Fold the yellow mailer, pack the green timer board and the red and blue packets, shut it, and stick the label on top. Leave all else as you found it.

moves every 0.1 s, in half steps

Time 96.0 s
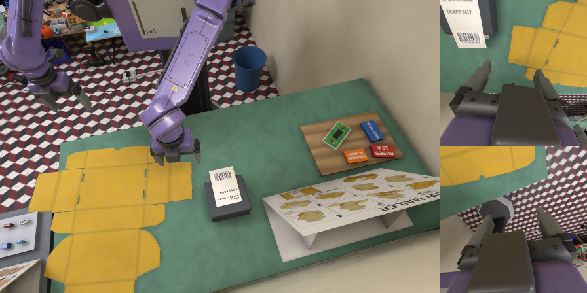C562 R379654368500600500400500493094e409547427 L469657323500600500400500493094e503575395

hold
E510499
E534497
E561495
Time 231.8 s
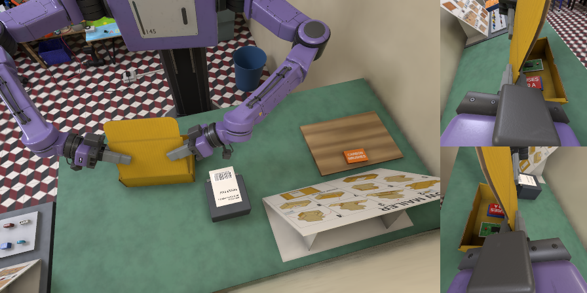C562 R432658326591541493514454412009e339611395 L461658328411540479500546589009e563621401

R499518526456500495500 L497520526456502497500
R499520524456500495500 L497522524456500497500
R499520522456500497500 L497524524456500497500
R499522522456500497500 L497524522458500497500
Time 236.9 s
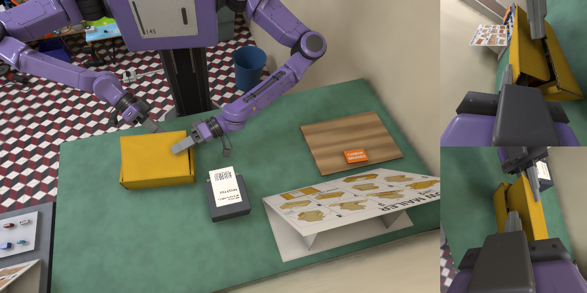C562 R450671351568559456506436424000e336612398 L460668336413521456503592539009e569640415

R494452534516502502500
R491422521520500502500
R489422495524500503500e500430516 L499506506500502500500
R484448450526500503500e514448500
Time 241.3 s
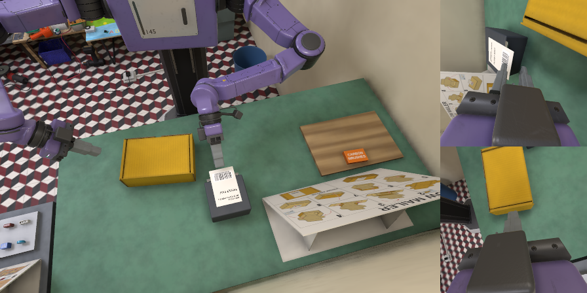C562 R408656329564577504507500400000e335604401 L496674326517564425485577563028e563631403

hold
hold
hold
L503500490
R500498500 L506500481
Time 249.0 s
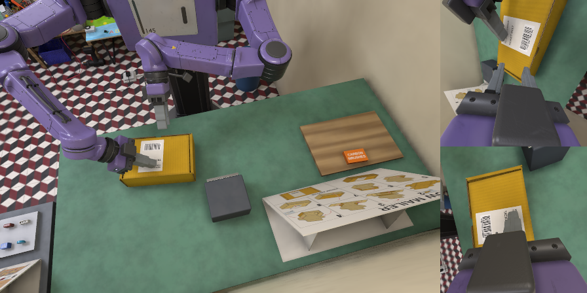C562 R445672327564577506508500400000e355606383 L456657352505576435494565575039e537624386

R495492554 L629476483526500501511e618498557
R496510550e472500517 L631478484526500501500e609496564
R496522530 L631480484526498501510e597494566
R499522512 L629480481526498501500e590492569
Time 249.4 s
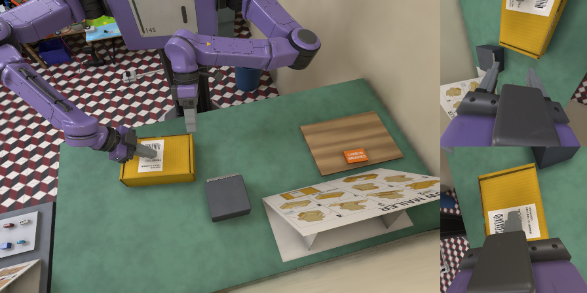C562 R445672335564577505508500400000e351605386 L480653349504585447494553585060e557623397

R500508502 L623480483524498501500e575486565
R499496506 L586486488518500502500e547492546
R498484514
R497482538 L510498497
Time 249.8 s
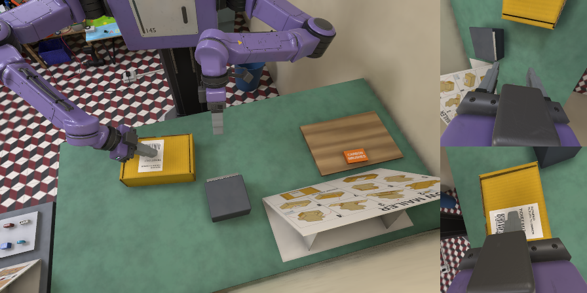C562 R445672336564577506508500400000e350605386 L496651347503591458493542590060e567622406

R493492558
R494510552
R498524532
R501522510
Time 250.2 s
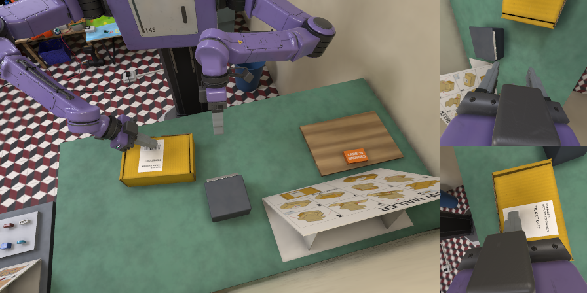C562 R444672344564577505508500400000e346603389 L496650347503591458493542590060e567622406

hold
hold
hold
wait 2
L500502496
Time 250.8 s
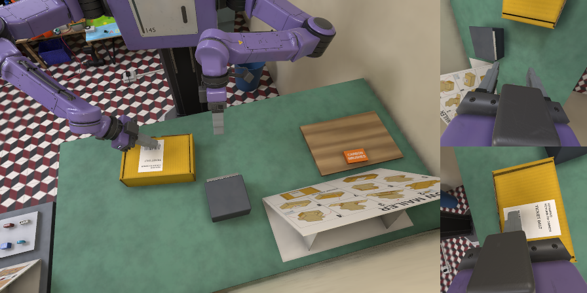C562 R444673344564576505508500400000e346603389 L496650347503591458493542590060e567622406

hold
hold
hold
R490472501500500500510
R476440499500500500516
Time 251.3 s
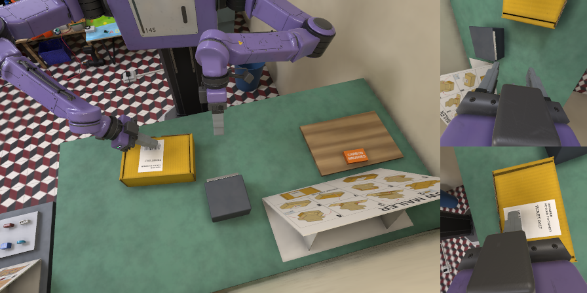C562 R443673344564577506508500400000e345603390 L496651346503591458493542590060e567622406

R447426491500500500500
R417442490500500502515e454498545 L498498502
R395458487
R383468486502500500514
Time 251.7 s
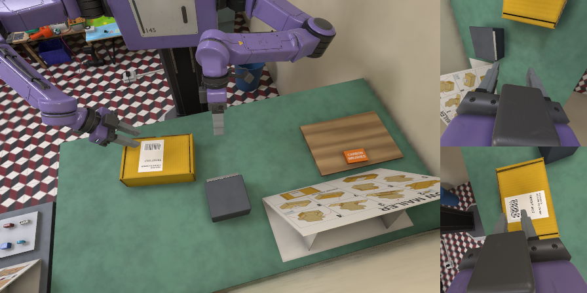C562 R431661343564577505508500400031e337601398 L496651347503591458493542590060e567622406

R379470483
R377472483502498500515
R379472483
R385474486
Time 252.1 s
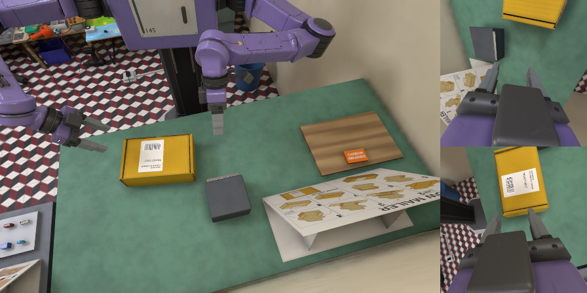C562 R412657340564576505508500400060e330603407 L496651346503591458493542590060e567622406

R419482490
hold
hold
hold
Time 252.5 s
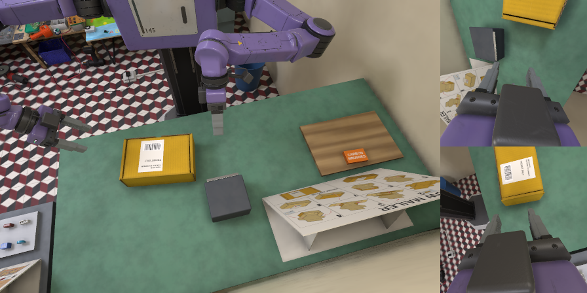C562 R399654339564576506508501400060e328603411 L496651346503591458493542590060e567622406

hold
hold
hold
hold
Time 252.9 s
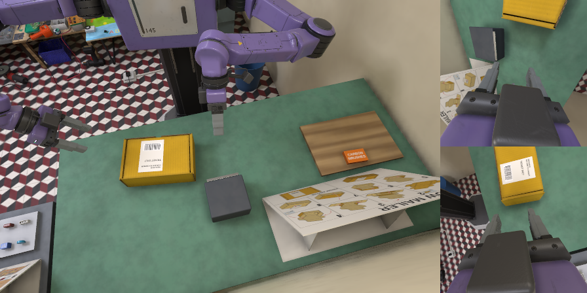C562 R399654339564577506508501400060e328603411 L496651346503591458493542590060e567622406

hold
hold
hold
hold
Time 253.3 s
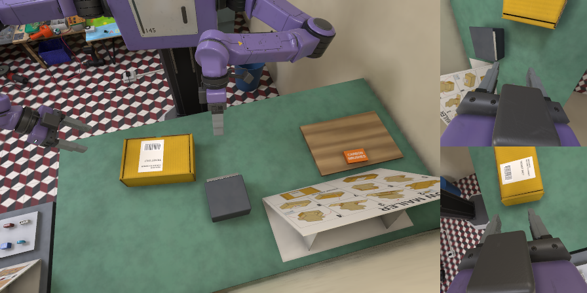C562 R399654339564577506508501400060e328603411 L496651346503591458493542590060e567622406

hold
hold
hold
hold
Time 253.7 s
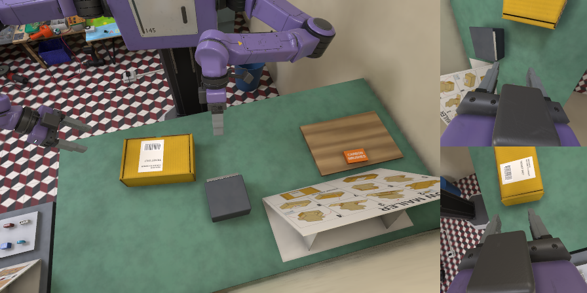C562 R399654339564577506508501400060e328603411 L496651346503591458493542590060e567622406

done
